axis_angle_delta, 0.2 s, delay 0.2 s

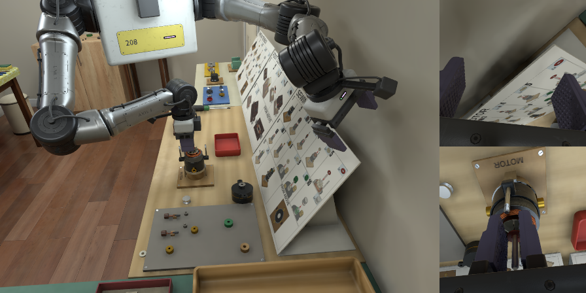R 305 19 927, 0 0 -100, -94 35 0, 16. L 702 254 1131, 11 60 -79, 21 -79 -57, 94. Base. Camera 1088 -167 1415, -79 30 -53, 38 92 -5

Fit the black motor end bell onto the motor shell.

right position: 0.0 0.0 0.3; rotation: 0.61 -0.73 0.32 0.1; gripper: 2.6
base: 0.0 0.0 0.0
